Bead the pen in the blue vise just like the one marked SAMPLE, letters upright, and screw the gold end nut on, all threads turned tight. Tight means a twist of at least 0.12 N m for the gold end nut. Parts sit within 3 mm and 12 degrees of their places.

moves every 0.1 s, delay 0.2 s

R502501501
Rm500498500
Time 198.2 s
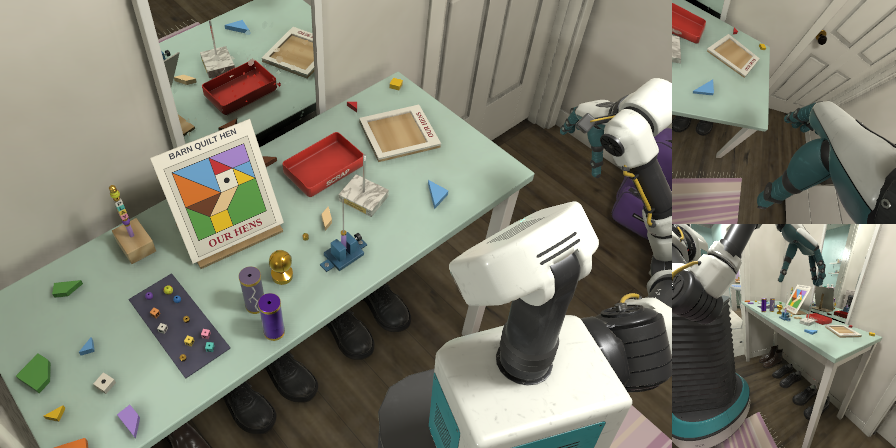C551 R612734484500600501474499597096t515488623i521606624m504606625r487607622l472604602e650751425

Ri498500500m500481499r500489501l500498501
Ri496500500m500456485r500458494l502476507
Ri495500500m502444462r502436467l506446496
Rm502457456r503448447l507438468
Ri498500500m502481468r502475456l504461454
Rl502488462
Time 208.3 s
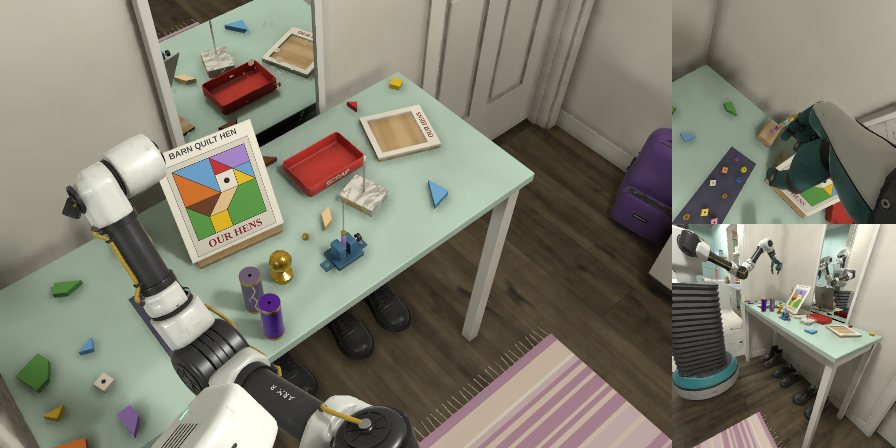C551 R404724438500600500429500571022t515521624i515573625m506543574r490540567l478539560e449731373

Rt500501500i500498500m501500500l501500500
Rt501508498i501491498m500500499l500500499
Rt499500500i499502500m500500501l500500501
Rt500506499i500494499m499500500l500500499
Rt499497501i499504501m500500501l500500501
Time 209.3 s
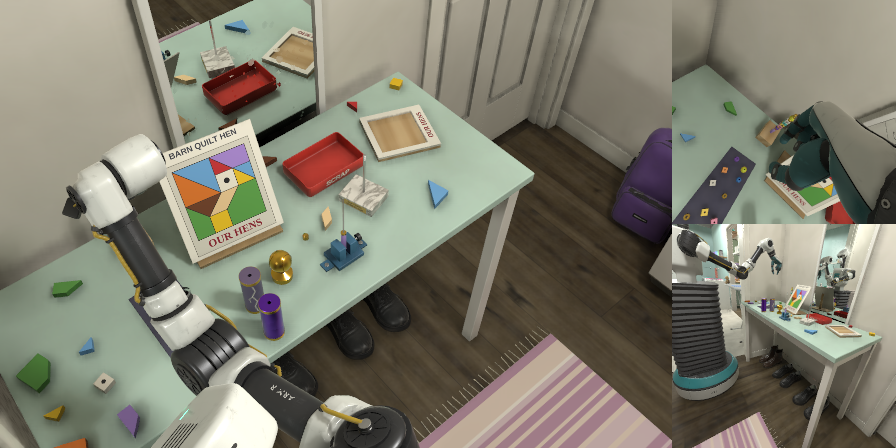C551 R404726439500600500429500571016t515525624i515569625m506543574r490540566l478539560e450732373

R495550506501499500500
R495554506501499500500
R495555505
R495554505500499500500
R495554506
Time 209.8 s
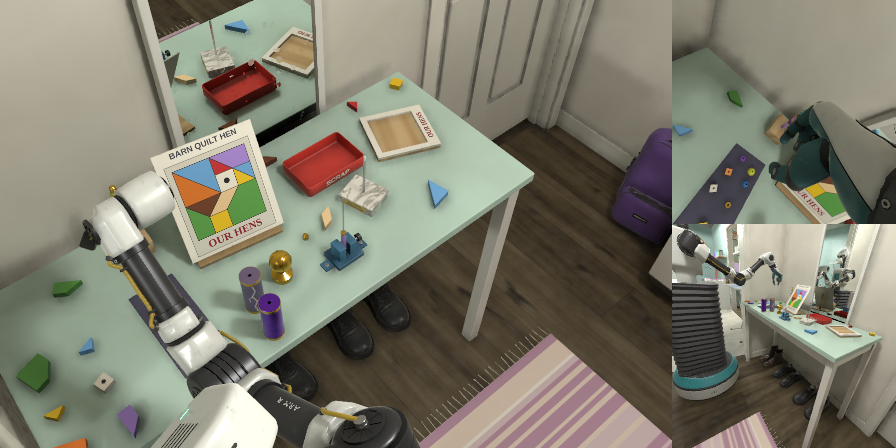C551 R401753442500600500428500570016t515525624i515569625m506543574r490540566l478539560e455745368

R495554506501499500500
R495552506501499500500
R496542504
R497528503
R498514501
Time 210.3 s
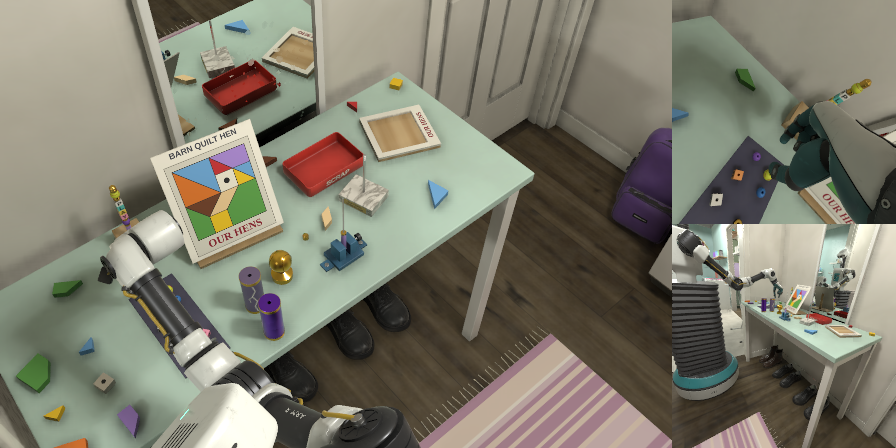C551 R399780446501600500427501568016t515525624i515569625m506543574r490540566l478539560e459752366

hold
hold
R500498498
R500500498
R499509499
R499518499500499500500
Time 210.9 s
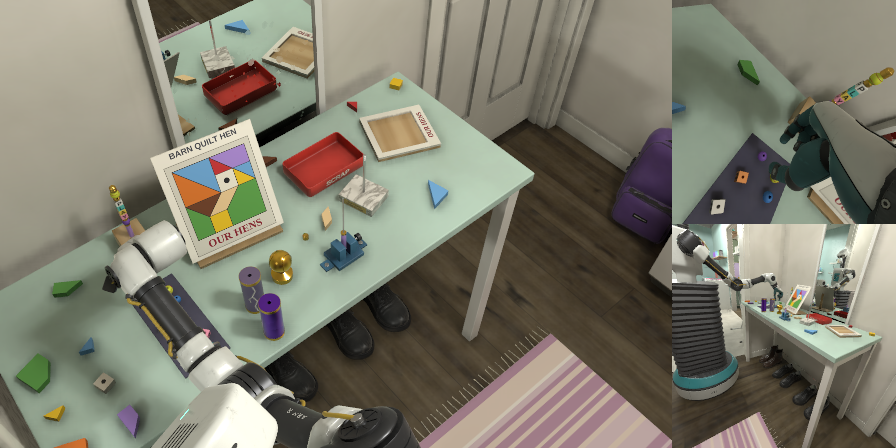C551 R398784446500600500427500569016t515525624i515569625m506543574r490540566l478539560e460752366

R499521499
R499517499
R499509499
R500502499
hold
